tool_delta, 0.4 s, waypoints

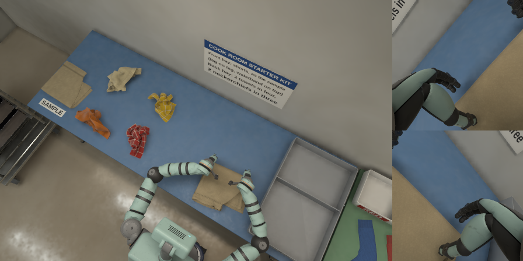R 241 1652 300, -6 99 -9, 43 11 90, 56, tips 12 5 105, 18 74 105, 4 74 105. L 58 1651 387, -6 99 -9, -47 -11 -88, 57, tips 13 -4 104, 18 -74 105, 3 -74 105. Base. Camera 1707, -2 94 34, 100 2 0

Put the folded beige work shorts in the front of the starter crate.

R498507535500500500499t500500500i500500500m500500500 L503492536500500500499t500499500i500500500m500500500
